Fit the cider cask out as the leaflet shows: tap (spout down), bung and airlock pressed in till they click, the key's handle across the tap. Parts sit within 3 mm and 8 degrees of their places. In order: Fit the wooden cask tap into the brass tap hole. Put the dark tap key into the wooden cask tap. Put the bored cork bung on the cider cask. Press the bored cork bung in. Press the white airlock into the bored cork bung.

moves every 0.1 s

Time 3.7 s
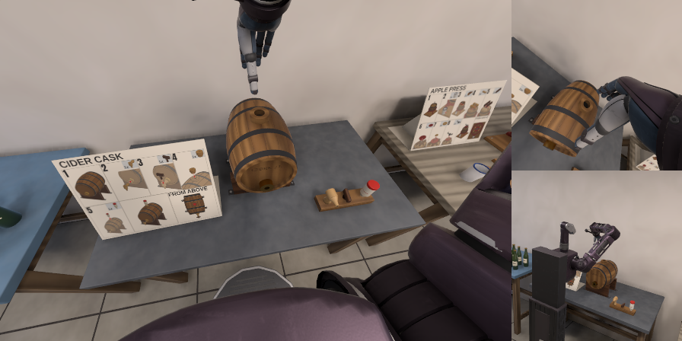C554 R497536332500600500485500599080t513490603i518589604m503590605r489590602l476588586e565489284

R499500499
hold
Ri501500500r500491501l500498501
Rm501500500r500464495l502480506
Ri502500500m502500500r502446473l505455497
Rr502456456l506448473
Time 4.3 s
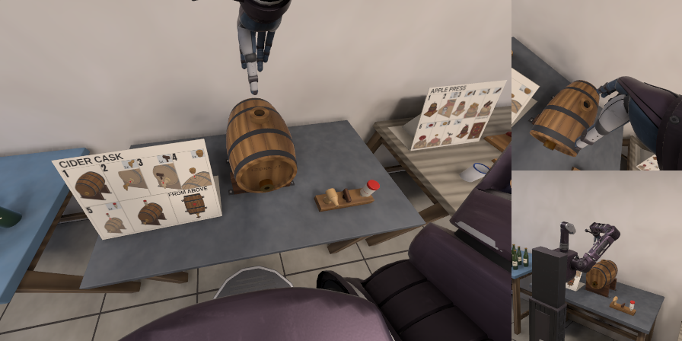C554 R498536332500600500485500599080t513490603i519589604m504590605r489555597l478567591e565489284

Rl504466460
hold
Rl500500487
Rr500500498l501500498
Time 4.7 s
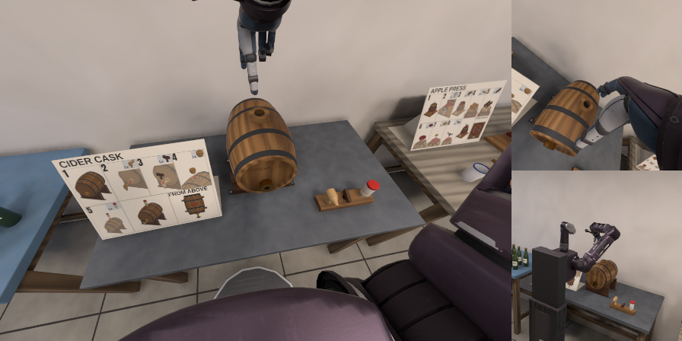C554 R498536332500600500485500599080t513489603i520589604m505590605r491533559l482533552e565489284

R499497499r500500498l500500498
R499491499e500492500
R499483499r500500498e500483500
R498475500r500500498e500477500
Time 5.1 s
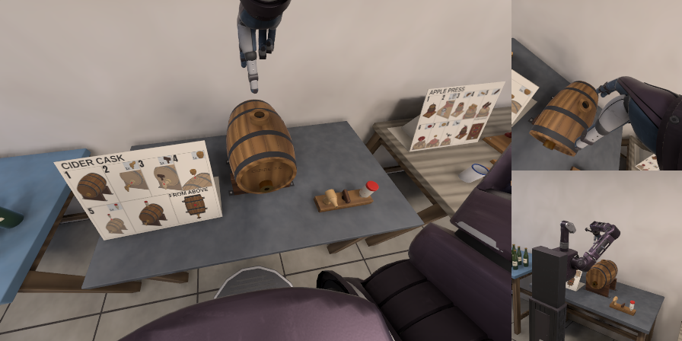C554 R498535332500600500485500599080t513489603i520589604m505590605r491533557l482533551e565488284

R498472499e500476499
R499473499e500477499
R499476499e500477500
R499477499e500477500
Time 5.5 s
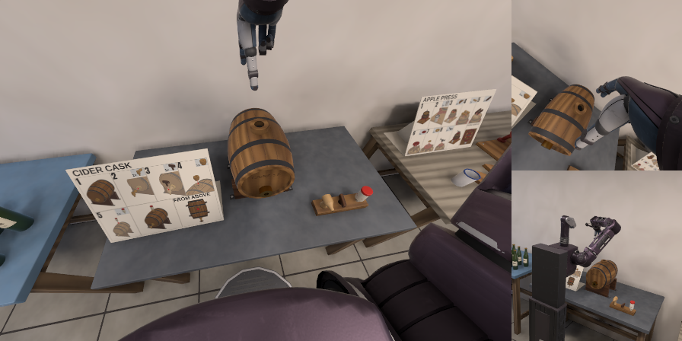C554 R498534332500600500485500599080t513489603i520589604m505590605r491533556l482533550e565488284

R499478499e500477500
R499477499e500478500
R498478500e500478501
R498482500e500478502
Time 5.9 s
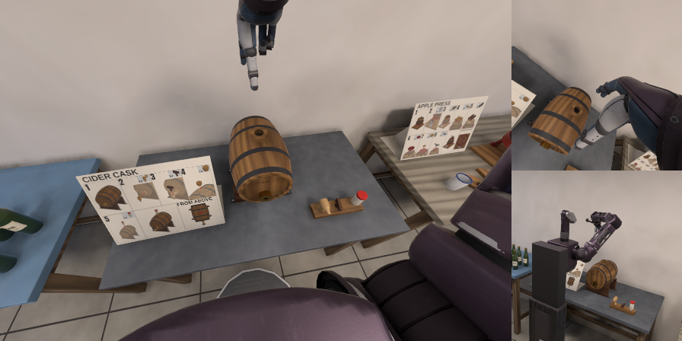C554 R498534332500600500485500599080t513489603i520589604m505590605r491533556l482533550e565488284

Re500485501
R499497499
hold
hold
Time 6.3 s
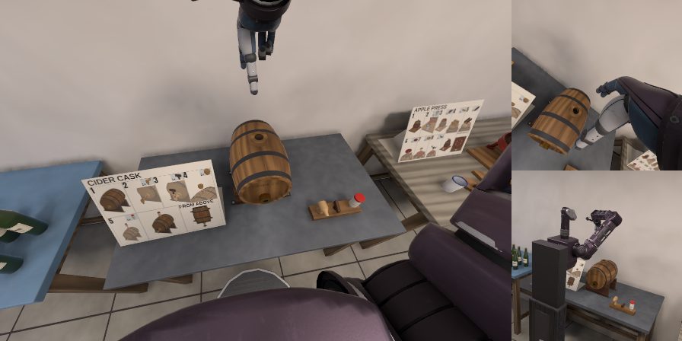C554 R497536332500600500485500599080t513489603i520589604m505590605r491533556l482533550e565488284

hold
R503507508505497504500t500503501i500496501m500496500
R508517518510492510500t500512501i500485501m500488500
R515530529516487516500m500488500
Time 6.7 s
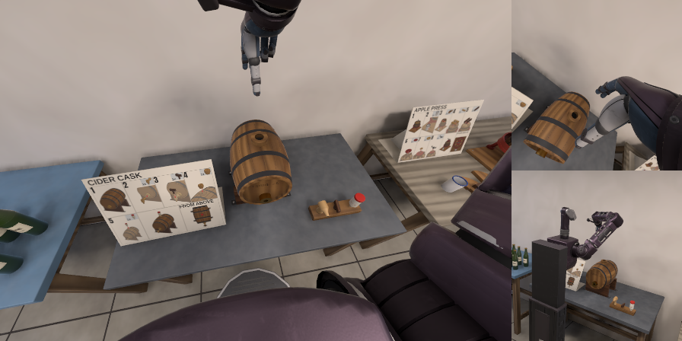C554 R498537335496600504482495598080t513491604i520587605m505588605r491533556l482533550e570492285

R520538536521484518500t500513500i500489500m500488500
R525546535523482517500t500509500i500497500m500495500e558570514
R529550531524481513500t500506500i500496500m500495500e556582508
R533554525524481508500t500505500i500499500m500498500e550581497
